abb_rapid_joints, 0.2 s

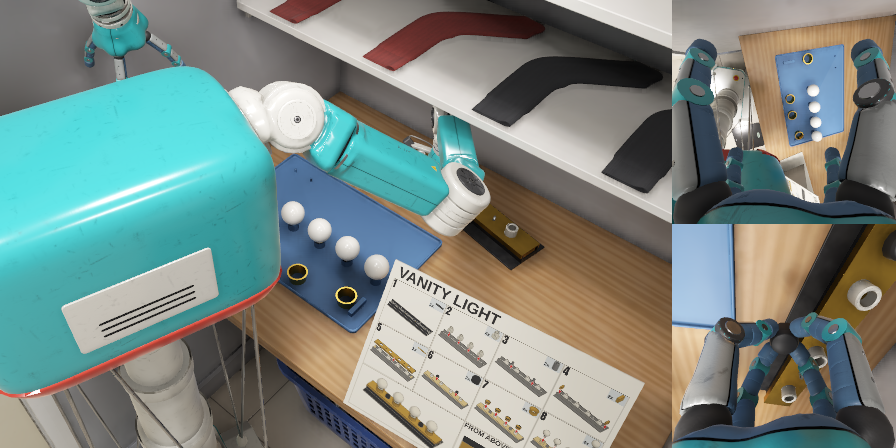R joints -34 47 32 88 54 -79 73, 109 -703 91, 1 -8 -100, -26 -96 8, 18, tips 0 -16 122, 16 0 122, 0 16 122, -16 0 122. L joints 153 18 -97 99 130 -52 -113, 271 -141 510, 32 -19 -93, 78 -50 37, 126, tips 0 73 123, 73 0 123, 0 -73 123, -73 0 123. Torso joints 649. Base. Camera -698 70 1157, 58 -36 -73, -51 -86 2
T_ROB_R: MoveAbsJ [-34.1,46.9,31.8,87.8,53.7,-79.1,72.9], vmax, fine, tool0;
T_ROB_R: g_MoveTo 18.4;
T_ROB_R: Set_thumb [0.0,-15.6,122.3];
T_ROB_R: Set_index [16.2,0.0,122.1];
T_ROB_R: Set_middle [0.0,16.3,122.5];
T_ROB_R: Set_ring [-15.8,0.0,122.3];
T_ROB_L: MoveAbsJ [152.7,17.8,-97.2,98.7,130.1,-52.3,-112.9], vmax, fine, tool0;
T_ROB_L: g_MoveTo 126.1;
T_ROB_L: Set_thumb [0.0,72.7,123.1];
T_ROB_L: Set_index [72.8,0.0,123.1];
T_ROB_L: Set_middle [0.0,-72.8,123.1];
T_ROB_L: Set_ring [-72.8,0.0,123.1];
Set_torso [649.2];
Set_base [0.0,0.0,0.0];

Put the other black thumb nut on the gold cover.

T_ROB_R: MoveAbsJ [-34.9,46.2,36.7,79.9,56.1,-76.3,71.3], vmax, fine, tool0;
T_ROB_R: g_MoveTo 3.7;
T_ROB_R: Set_thumb [0.0,-5.2,117.1];
T_ROB_R: Set_index [2.0,0.0,115.4];
T_ROB_R: Set_middle [0.0,0.4,114.2];
T_ROB_R: Set_ring [-0.1,0.0,114.2];
